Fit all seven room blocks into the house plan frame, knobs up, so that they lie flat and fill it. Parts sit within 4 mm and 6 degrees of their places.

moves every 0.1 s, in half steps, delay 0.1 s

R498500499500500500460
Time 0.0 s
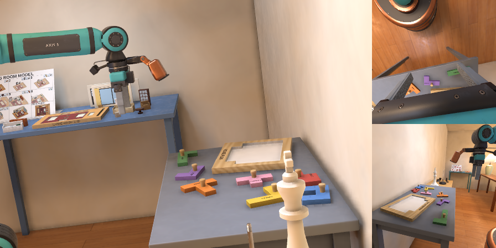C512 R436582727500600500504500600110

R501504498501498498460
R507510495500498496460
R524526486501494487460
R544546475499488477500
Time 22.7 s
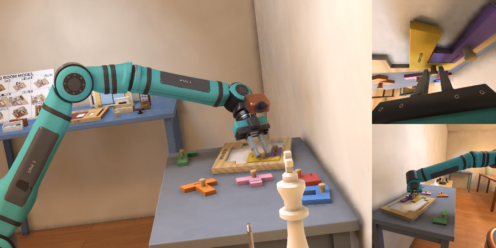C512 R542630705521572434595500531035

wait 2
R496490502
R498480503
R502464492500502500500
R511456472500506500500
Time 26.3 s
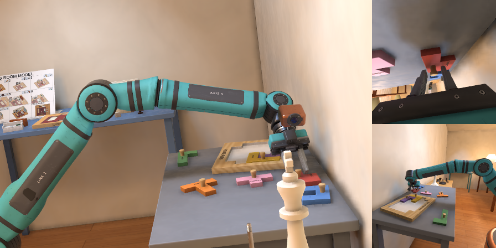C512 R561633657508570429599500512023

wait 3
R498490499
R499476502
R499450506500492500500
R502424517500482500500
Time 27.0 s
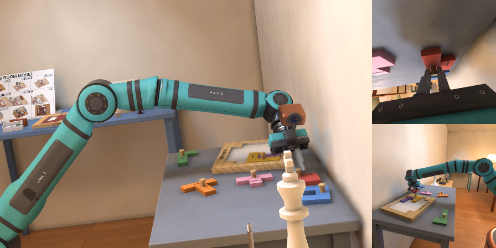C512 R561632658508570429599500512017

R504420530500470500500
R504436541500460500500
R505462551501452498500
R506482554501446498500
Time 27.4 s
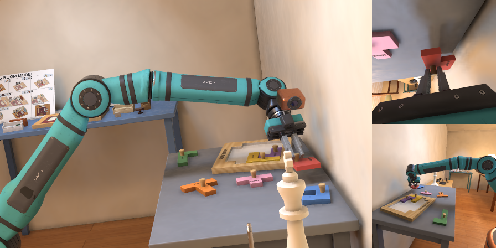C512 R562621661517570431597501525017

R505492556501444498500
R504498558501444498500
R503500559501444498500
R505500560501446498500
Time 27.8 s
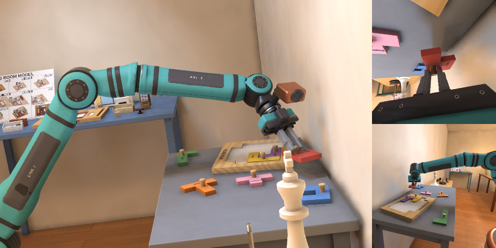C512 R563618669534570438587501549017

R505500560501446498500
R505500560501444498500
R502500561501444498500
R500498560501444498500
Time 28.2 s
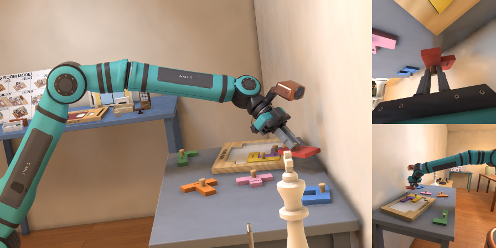C512 R564619678551570451569500572017

R502500561501444498500
R502498561501444498500
R502500561501444498500
R500500562500446500500
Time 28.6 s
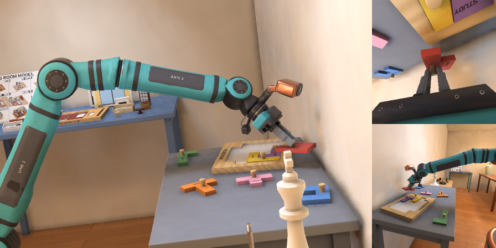C512 R565619689565570471541500591017

R500500562503446499500
R497498563503446499500
R497498563503444499500
R497498563501444498500
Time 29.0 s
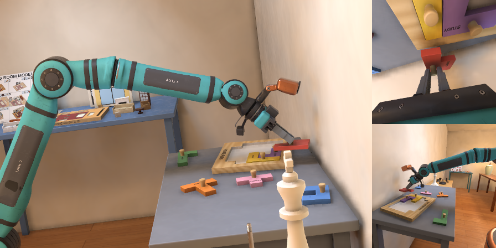C512 R565619698570570488516500599017

R497500563500444500500
R497500563501444498500
R497500563503444499500
R495500562503444499500
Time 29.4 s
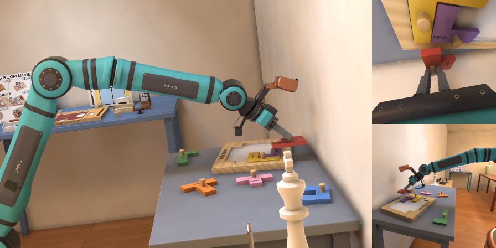C512 R565618708570570510486501599017

R495498562503444499500
R493498561502444501500
R492498562502444501500
R492500562502444501500
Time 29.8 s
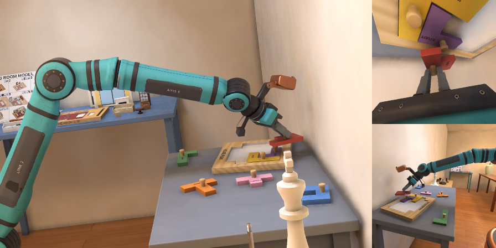C512 R564618719563570533453500588017

R491500561503444499500
R491500561503444499500
R489500560502444501500
R490500559502444501500
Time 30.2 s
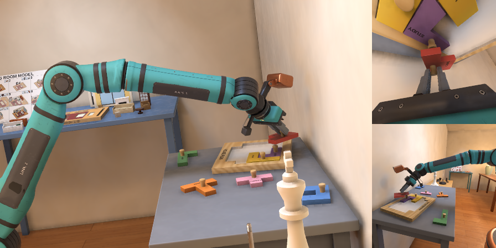C512 R563618728552570548432500573017

R488500558502444501500
R488500558502444501500
R488500558502444501500
R488502558502444501500
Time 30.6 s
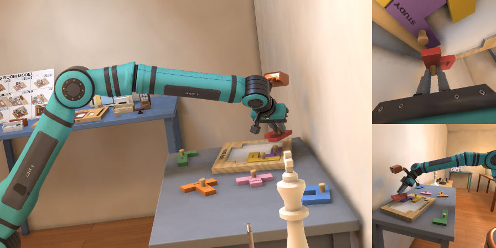C512 R562618738533570563411500546017

R488502553502446501500
R490504547502450501500
R491514536502460501500
R492530526502474501500
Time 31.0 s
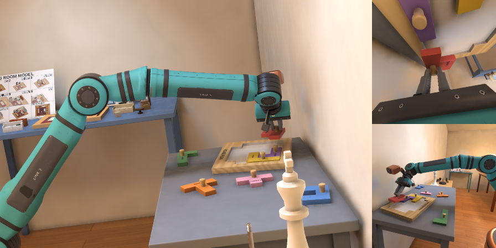C512 R560619747513570570402500518017

R495538513
R497532505500494500500
R497522501
hold
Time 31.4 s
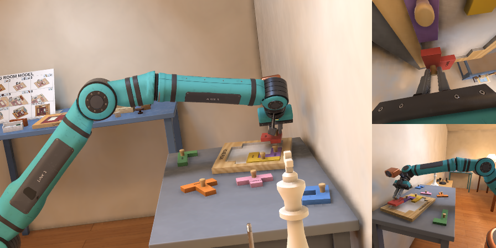C512 R559623750505570571400500507017

hold
hold
hold
R498502499
R498504499
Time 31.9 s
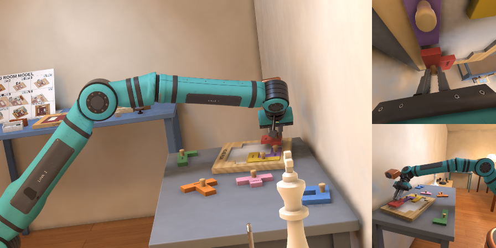C512 R559625750505570571400500506017

R498512499
R498520499
R498524499
R498524499
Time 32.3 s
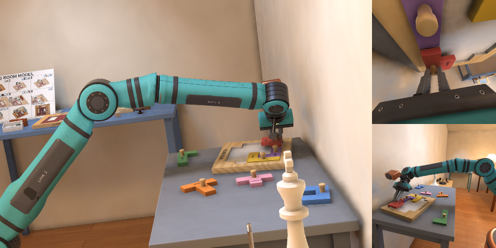C512 R559627750505570571400500506017

R500516500
R500510500500502500500
hold
R500500500
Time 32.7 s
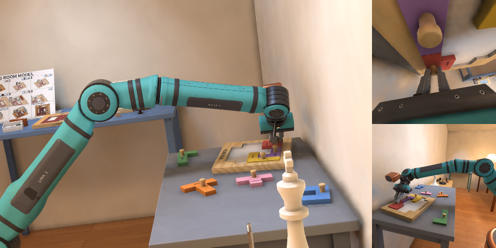C512 R560630750505570571400500507017

hold
hold
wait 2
R498500499500500500521
hold
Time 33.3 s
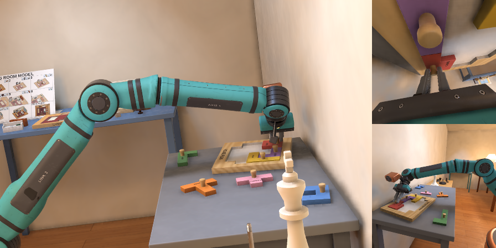C512 R560630750505570571400500507017

hold
hold
R499494497
R498484492
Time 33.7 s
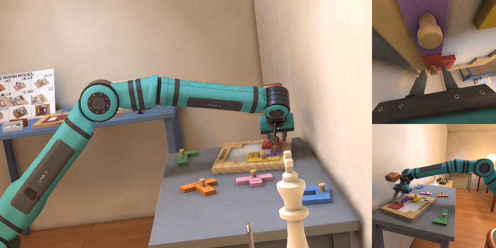C512 R560630750505570571400500507038

R491470474500502500500
R483456449500506500500
R473456418500510500500
R462470393500514500500
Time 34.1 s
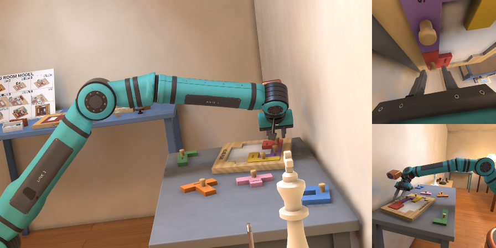C512 R558625746506570571400499509038

R454484375498516499500
R448494369497516501500
R445498366497518501500
R445500366497518501500
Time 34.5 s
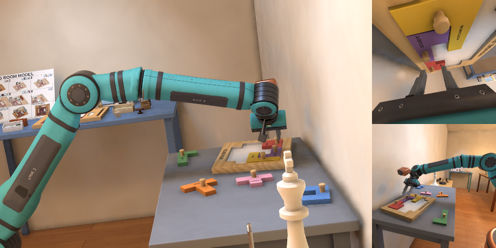C512 R553622729511570570401500516038

R445502366497518501500
R445500366497518501500
R445500366497518501500
R445500366497518501500
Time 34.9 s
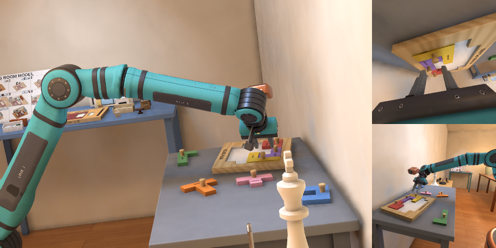C512 R543622705519571568404499527038

R445502366496518500500
R445506366496518500500
R447508371497518501500
R449510379497518501500
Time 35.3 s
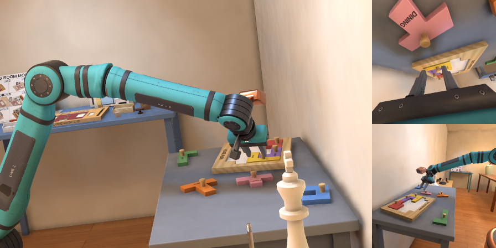C512 R535622686525572565406500535038

R459506401497514501500
R470504430497510501500
R483502461
hold
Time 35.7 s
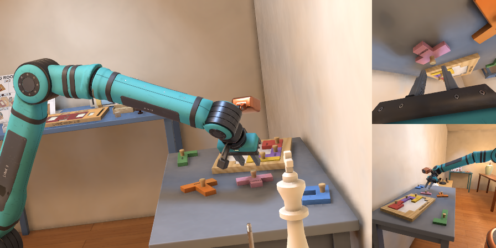C512 R528624668530572562410500543038

R496500495
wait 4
R498500503
hold
hold
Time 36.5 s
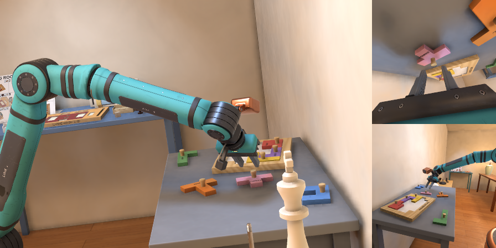C512 R528624667530573562410500544038

R499498502
hold
hold
R500506504
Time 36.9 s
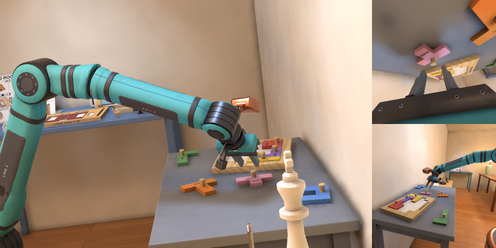C512 R528624667530573562410500544038

R502514508
R506526517
R510536524
R510540527
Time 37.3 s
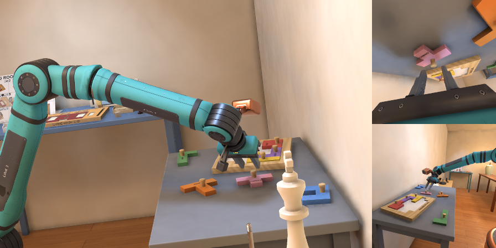C512 R528626669530573562410500544038

R510540524
R508530518
R504520514
R502510508
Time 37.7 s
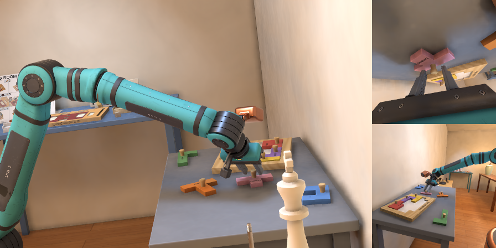C512 R530632672530573562410500544038

hold
hold
hold
hold
R497500501500500500462
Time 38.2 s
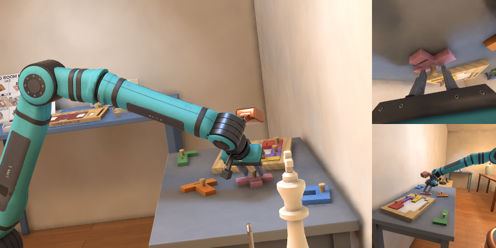C512 R531633673530573562410500544038

hold
hold
hold
R499490502
R499478502
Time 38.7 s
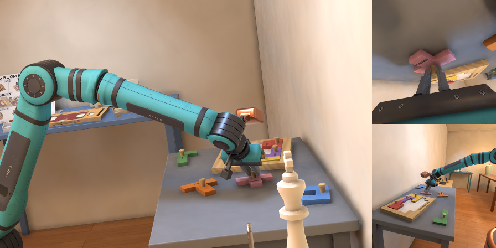C512 R530633673530573562410500544016

R499454506500506500500
R498428515500514500500
R499422527500526500500
R500434537501538498500
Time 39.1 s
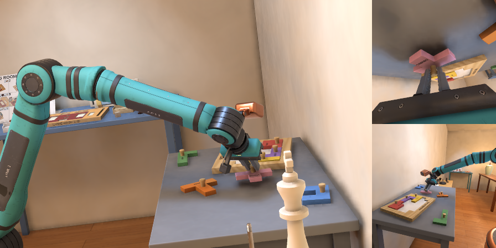C512 R531629673531573561411500545016

R500458544499546497500
R500480548499550497500
R497492549498552499500
R498496547500554500500
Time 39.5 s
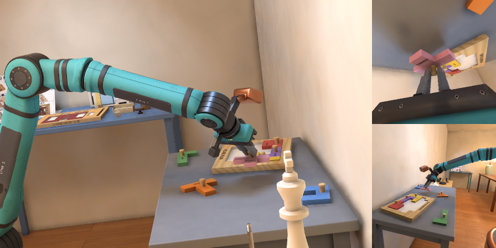C512 R531619680544573552424500565016

R498498547500554500500
R497498546499552497500
R496500548499552497500
R496500548499552497500
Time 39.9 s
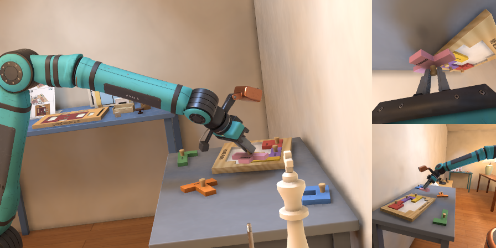C512 R531619686556573539443499582016

R494500547500552500500
R495500545500552500500
R495498545500552500500
R494498543498550499500
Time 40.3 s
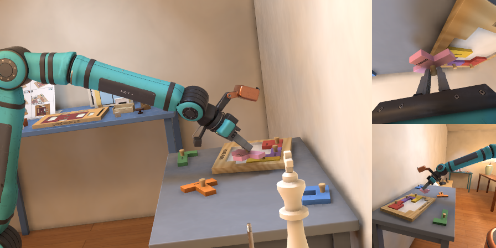C512 R531619694565573519472499596016

R494498543498548499500
R493498540498546499500
R493498540500546500500
R492498542501548498500
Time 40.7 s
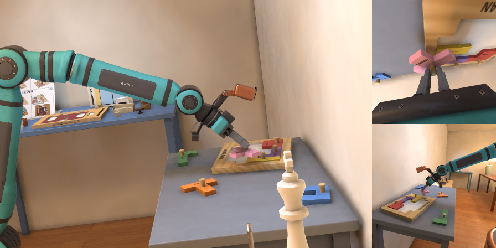C512 R530619701568573501499500600016

R492498542501550498500
R491498543499552497500
R491498543498552499500
R491498545498554499500
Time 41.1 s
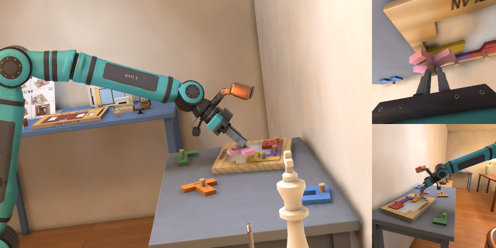C512 R529619708566573483525500597016

R489500544500552500500
R490502542500548500500
R489508535500542500500
R492520526500530500500
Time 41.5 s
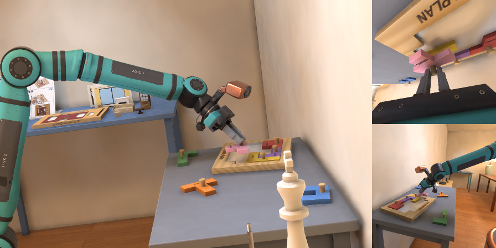C512 R527619715559573465551500586016

R494534515500518500500
R497536505
R497528501
R497516501
